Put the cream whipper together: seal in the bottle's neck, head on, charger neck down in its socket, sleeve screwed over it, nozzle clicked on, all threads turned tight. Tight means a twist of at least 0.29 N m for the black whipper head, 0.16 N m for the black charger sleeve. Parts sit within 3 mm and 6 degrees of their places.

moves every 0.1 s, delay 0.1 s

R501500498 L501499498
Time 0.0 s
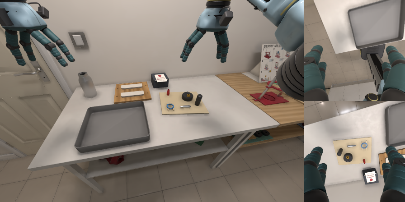C540 R544535353500600500400500506112t519434631i519566631m481566631r481434631e561516287 L418533340500600500600500494112t519566631i519434631m481434631r481566631e405508270 E503540

L501500498
R501501498e504498500
Re509494499 L501500499
Re513490498 Le497494500
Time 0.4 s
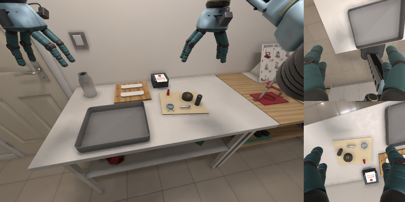C540 R544536353500600500400500506112t519434631i519566631m481566631r481434631e561516287 L418533340500600500600500494112t519566631i519434631m481434631r481566631e405508270 E503540

Re514488498 Le496492500
Re515486498 Le494490499
R501500498e515484498 Le493489499
Re516483499 Le492487498
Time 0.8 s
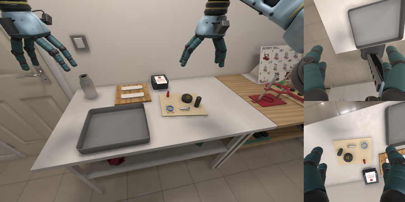C540 R544540353500600500400500506112t519434631i519566631m481566631r481434631e566516286 L418537340500600500600500494112t519566631i519434631m481434631r481566631e403510270 E503540

Re516482499 Le492485498
Re515481500 Le491484498
Re514480500 L501500499e491483499
Re513480500 Le491482499
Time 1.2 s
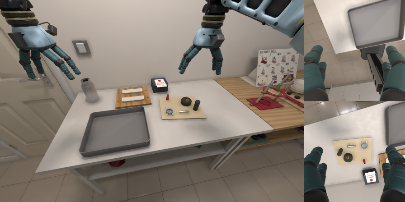C540 R544547353500600500400500506112t519434631i519566631m481566631r481434631e572517285 L418545340500600500600500494112t519566631i519434631m481434631r481566631e400512268 E503540

Re512480501 Le492482499
Re511480501 Le492482500
Re510480501 Le492482500
Re509481502 Le493482500
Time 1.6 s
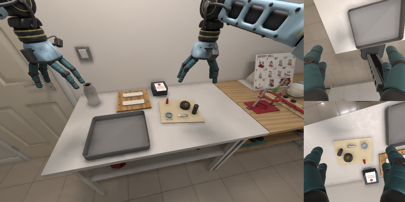C540 R545557353500600500400500506112t519434631i519566631m481566631r481434631e577518285 L418554340500600500600500494112t519566631i519434631m481434631r481566631e396515268 E503540

Re508482502 Le493482501
Re507482502 Le494482501
Re506482503 Le494482501
Re506482503 L501499498e495482501
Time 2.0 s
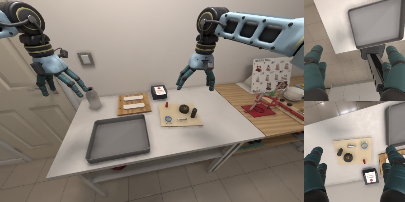C540 R544566353500600500400500506112t519434631i519566631m481566631r481434631e580520285 L418563340500600500600500494112t519566631i519434631m481434631r481566631e394517267 E503540

Re505484503 Le496483502
Re504486503 Le496486502
Re503489503 Le497489503
Re502491502 L501498498e498491503
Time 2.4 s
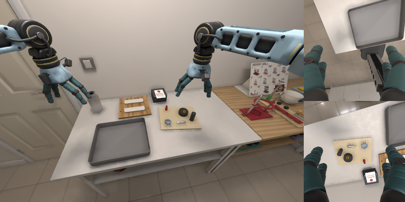C540 R544574353500600500400500506112t519434631i519566631m481566631r481434631e582522286 L418571340500600500600500494112t519566631i519434631m481434631r481566631e392520267 E503540

R501499499e501493502 Le499493502
Re500495502
hold
hold
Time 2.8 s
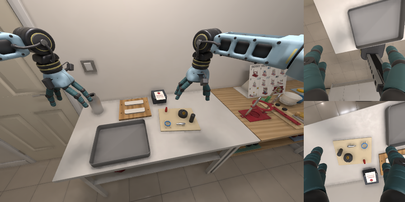C540 R545578353500600500400500506112t519434631i519566631m481566631r481434631e583523286 L418575340500600500600500494112t519566631i519434631m481434631r481566631e391521268 E503540

hold
hold
B502500503
B506500511
B512501523
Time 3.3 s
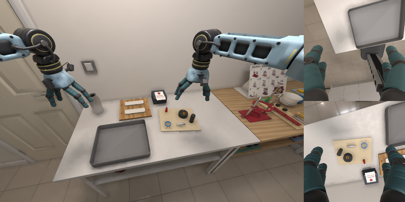C540 R545578353500600500400500506112t519434631i519566631m481566631r481434631e583523286 L418575340500600500600500494112t519566631i519434631m481434631r481566631e390521268 E503540

L500500501 B518501534
R499500501 B524502543
B528502552
B533503560
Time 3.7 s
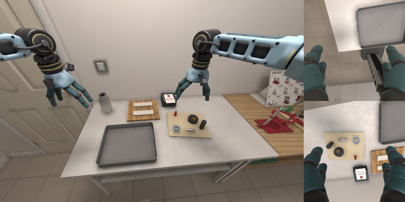C540 R544578354500600500400500506112t519434631i519566631m481566631r481434631e584523284 L418575340500600500600500494112t519566631i519434631m481434631r481566631e391521269 E503540

B536504567
B539504573
B541505578
B544505581
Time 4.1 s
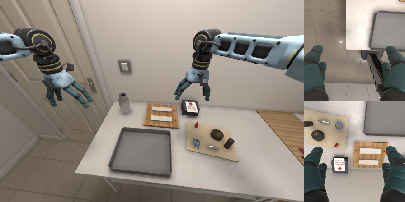C540 R544578353500600500400500506112t519434631i519566631m481566631r481434631e585523282 L418575340500600500600500494112t519566631i519434631m481434631r481566631e391521269 E503540

B545505582
B544505582
B543505580
B542505578
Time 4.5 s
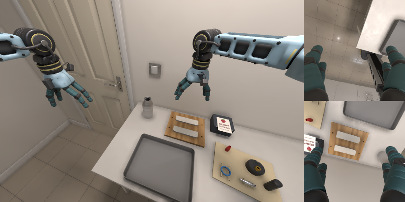C540 R544578353500600499400500506112t519434631i519566631m481566631r481434631e585523281 L418575340500600500600500494112t519566631i519434631m481434631r481566631e391520268 E503540

B539504574
B536504568
B532503560
B529502552
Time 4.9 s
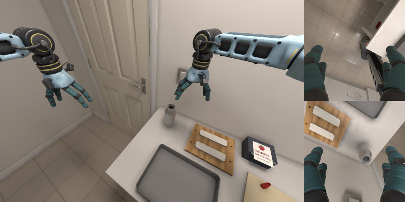C540 R545578353500600500400500506112t519434631i519566631m481566631r481434631e585522282 L418575339500600500600500494112t519566631i519434631m481434631r481566631e391521268 E503540

B524502544
B518501534
B512501524
B507500513
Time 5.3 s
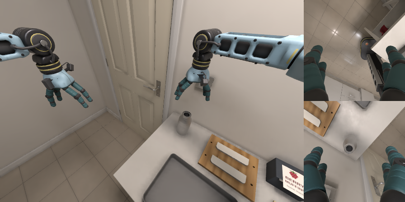C540 R545578352500600499400500506112t519434631i519566631m481566631r481434631e584522284 L418575339500600500600500494112t519566631i519434631m481434631r481566631e391520267 E503540

hold
hold
hold
hold
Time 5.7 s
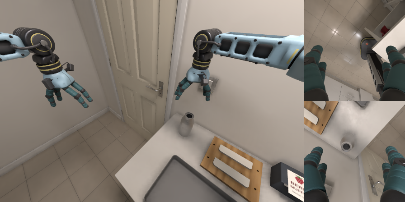C540 R545578353500600500400500506112t519434631i519566631m481566631r481434631e584522286 L418575339500600500600500494112t519566631i519434631m481434631r481566631e390521267 E503540

hold
hold
hold
hold
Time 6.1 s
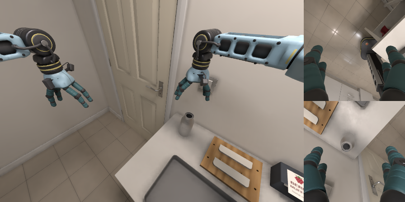C540 R545578353500600500400500506112t519434631i519566631m481566631r481434631e583523286 L418575340500600500600500494112t519566631i519434631m481434631r481566631e391520268 E503540

hold
E492501
E470506
E437512
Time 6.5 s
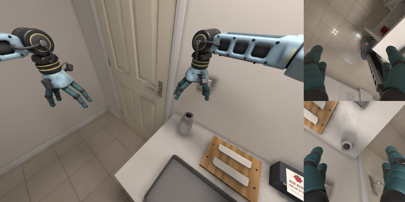C540 R543578354500600500400500504112t519434631i519566631m481566631r481434631e583522288 L416575338500600500600500496112t519566631i519434631m481434631r481566631e390520266 E502540

E403518
E378522
E367524
E373523
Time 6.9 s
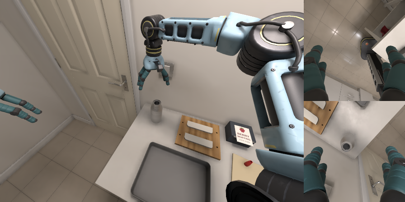C544 R492576361500600500406500465112t519434631i519566631m481566631r481434631e554521316 L381574298500600500594500535112t519566631i519434631m481434631r481566631e385519221 E479544

E395519
E430513
hold
hold
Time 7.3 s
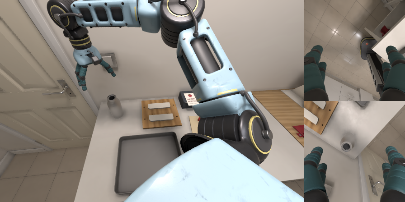C549 R439575348500600500429500429112t519434631i519566631m481566631r481434631e515520332 L365572245500600500571500570112t519566631i519434631m481434631r481566631e400518176 E455549

hold
hold
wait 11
R507503500500499500500t500502500i500498500m500498500r500502500 L504502504499497499500
R514507501500498500500t500512500i500488500m500488500r500512500 L508505510498494498500e495501514
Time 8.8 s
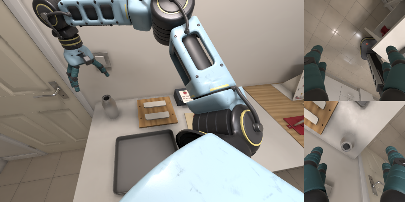C549 R436575346500600500431500427112t519434631i519566631m481566631r481434631e512520333 L364572240500600500569500573112t519566631i519434631m481434631r481566631e402518173 E453549

R527514503500496500500 L515512522495487495500e490503526
R540521505500494500500t500511500i500489500m500489500r500511500 L522518533494481492500e486508536
R554529506499492500500t500511499i500490499m500490499r500510499 L529525545492473488500e482516547
R563535507499490500500t500511497i500489499m500489499r500511499e559518520 L535530553492467484500e480527552
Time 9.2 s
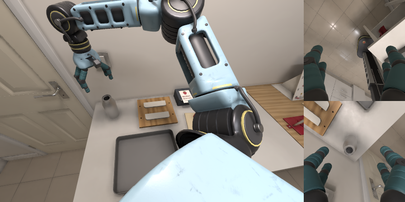C549 R443579347500600500434500424092t519446631i519554632m481554632r481446632e520520336 L368576247506600495559500581112t519566631i519434631m481434631r481566631e399519181 E453549

R568538507499489500500t500511491i500489494m500489494r500511494e564528519 L538533557493464481500e482531553
R569539507500489500500t500517483i500487487m500487487r500513487e565538516 L540535559495463480500
R570539506500489499500t500515484i500484483m500484483r500516483e565542509 L540535559498462480500
R570539506500489499500t500511488i500487485m500487485r500513485e564547502 L540536558500462480500
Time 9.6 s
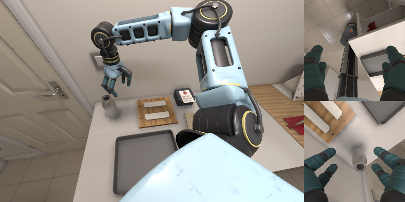C549 R465592349499600500445499417062t519463622i519541626m481541626r481459626e542528342 L381587266529595493521501598112t519566631i519434631m481434631r481566631e393527198 E453549

R570538506500489499500t500504495i500490489m500490489r500510489e563546493 L540535558503461480500
R569539506500489499500t500502497i500496495m500496495r500504495e562548485 L539536557505461480500
R569539506500489499500i500498497m500498497r500502497 L539536557508461480500
R570539505500489498500t500502499i500498499m500498499r500502499 L539536557510461481500
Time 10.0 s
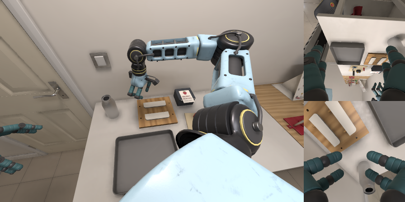C549 R489606351499600500456499410037t519474611i519527611m481527611r481473611e566545340 L395600287550586512475501597112t519566631i519434631m481434631r481566631e392536209 E453549

R570539502500489498500t500505498i500493497m500493497r500507497 L539535557512461482500
R570539498500489498500t500499500i500500499m500500499r500500499 L540535556514461483500
R569539493500489499500t500498500i500501500m500501500r500499500 L540535556516461485500
R569538487500489499500i500503501m500503501r500497501 L540536556518461487500
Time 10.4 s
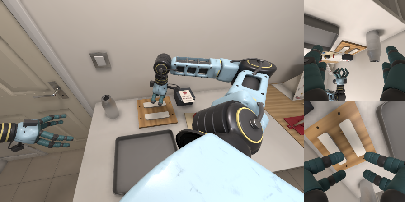C549 R513620353499600500469499405030t519477609i519523609m481523609r481477609e586560327 L409612309555570546435501576112t519566631i519434631m481434631r481566631e390546212 E453549

R568538481500489499500e536521434 L540535556519461490500
R567537475501489498500e530514431 L540535554519463492500
R564536468501490499500e525501431 L536531548518466494500e523561529
R562535462500490499500e520477439 L530526540516471496500
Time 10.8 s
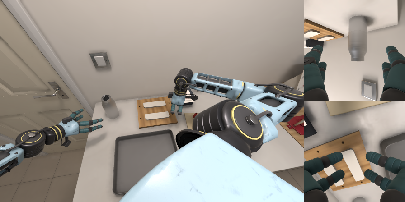C549 R536633348499600500482499402035t519475609i519525610m481525610r481475610e599569304 L423625330534550579408500540112t519566631i519434631m481434631r481566631e393561220 E453549

R559532457500491499500e515454451 L521519528512478498500
R555530454500491499500e509440465 L514512517508485499500
R548525455500493499500e502440480 L507506508505492500500
R540520460500494499500e497446494
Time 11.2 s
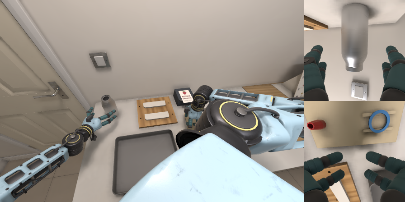C549 R557645334499600500494500400035t519475609i519525610m481525610r481475610e605556284 L431632343512536592401501512112t519566631i519434631m481434631r481566631e400579227 E453549

R529514469500495499500e495459503 L499500500
R519510479e495473508
R510505489e497484507
hold
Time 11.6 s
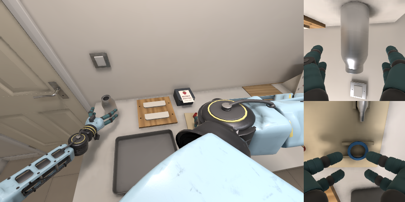C549 R569652323500600500500500400035t519475609i519525610m481525610r481475610e603541283 L432633344509534594400500509112t519566631i519434631m481434631r481566631e402581227 E453549

hold
hold
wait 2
R499499498 L500499498
L500499497
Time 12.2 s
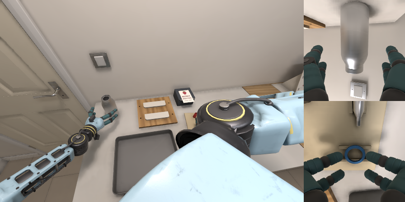C549 R570652321500600500501500400035t519475609i519525610m481525610r481475610e603539284 L432633344509534594400500509112t519566631i519434631m481434631r481566631e402581227 E453549

hold
L500499498
hold
hold
L500501503t500488500i500512500m500512500r500488500
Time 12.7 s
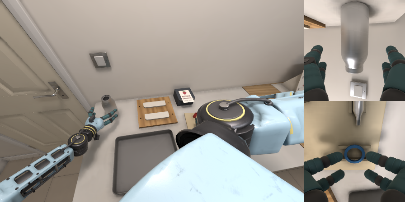C549 R569652321500600500501500400035t519475609i519525610m481525610r481475610e603539284 L432632344509534594400500509112t519566631i519434631m481434631r481566631e402581227 E453549

L500503508t500489504i500517505m500517505r500483505
L501506517t500498500i500503500m500503500r500497500
L501508526t500499499i500501499m500501499r500499499
L502510531500499500500t500501497i500497497m500497497r500503497
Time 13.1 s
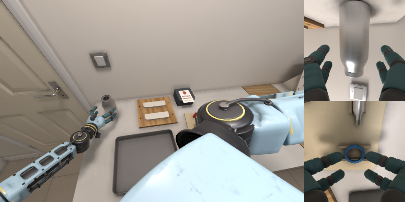C549 R569652321500600500501500400035t519475609i519525610m481525610r481475610e603539285 L432634348509534594400500509098t519558633i519444633m481444633r481556633e404582229 E453549

L502511531t500498498i500500498m500500498r500500498
L503509524t500497499i500503499m500503499r500497499
L502506516t500484502i500524502m500524502r500476502
L501503507t500497501i500502501m500502501r500498501
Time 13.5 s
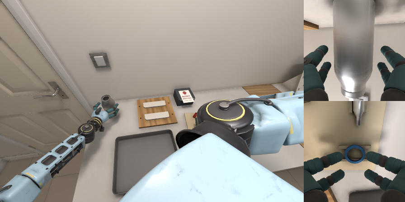C549 R569652321500600500501500400035t519475609i519525610m481525610r481475610e603539284 L433638358509534594400500509094t519555631i519445631m481445631r481555631e414587237 E453549

R500499498 Lt500502500i500497499m500497499r500503499
Li500491498m500491498
hold
L500499499i500498500
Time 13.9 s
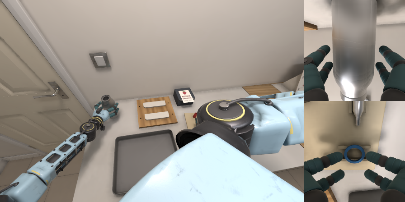C549 R569652321500600500501500400035t519475609i519525610m481525610r481475610e603539284 L433638360508534594400500509091t519553631i519447631m481447631r481553631e417588239 E453549

R500500499 Lt500496500i500505500m500505500r500495500
R500504499 L500499499500501500500i500505500m500505500
R499509499e499504513 Lt500496500m500505500r500495500
R499516499e498504522 Lt500496500i500505500m500505500r500495500
R500521499e497505528 Lt500496500i500505500m500505500r500495500
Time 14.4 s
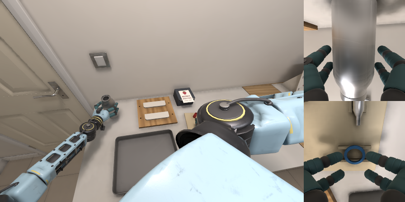C549 R569653321500600500500500400035t519475609i519525610m481525610r481475610e603540286 L433638360509534593400500509084t519550631i519450631m481450631r481549631e417588239 E453549

R500520499e497504526 Lt500496500i500505500m500505500r500495500
R500514498e497505519 Lt500496500i500505500m500505500r500495500
R500507498e498502511 Lt500496500i500499500m500501500r500495500
L500500498500499500500t500495500i500499500r500499500
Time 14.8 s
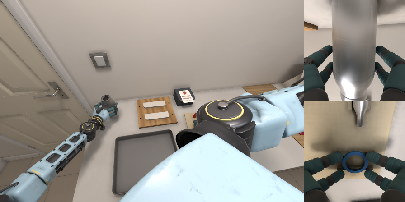C549 R569660321500600499500499400035t519475609i519525610m481525610r481475610e602541294 L433638360509535593400500510075t519545631i519454631m481454631r481545631e417588238 E453549

L500501498t500498500i500506500m500506500r500495500
Rt500499501 Lt500492500i500518500m500517500r500485500
L500501499t500486499i500527498m500527498r500476498
L500501499t500484499i500527497m500527497r500474497
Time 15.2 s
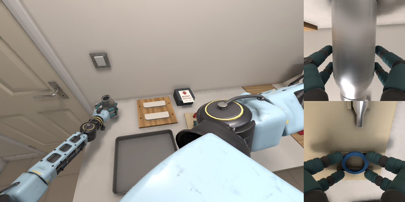C549 R569661321500600500501500400034t519475609i519525609m481525610r481475609e602541296 L433639360508535593400500509072t519543631i519455631m481455631r481543631e417589239 E453549

Ri500501501m500501501r500499501
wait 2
R500502499t500504500i500496500m500496500r500504500
R500503499
Rt500505500i500495500m500496500r500505500
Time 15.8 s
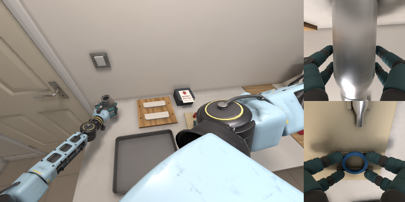C549 R569661322500600500501500400033t519475609i519525609m481525610r481475609e602541296 L433639360508534594400500509071t518543631i519456631m481457631r481543631e417589239 E453549

Rt500505500i500495500m500495500r500505500
R501502499t500503500i500497500m500495500r500505500
R501501499t500501500i500499500m500499500r500501500
Ri500498499m500499499r500501499
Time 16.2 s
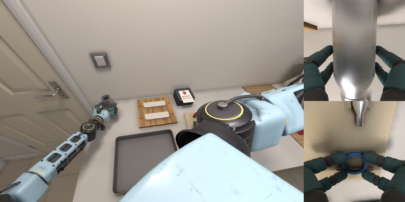C549 R569661322500600500501500400024t519480609i519521609m481520609r481481609e602541296 L433639360508534594400500509071t518543631i519456631m481457631r481543631e418589239 E453549

R501500499
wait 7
R500499499
R500498499
R500497499
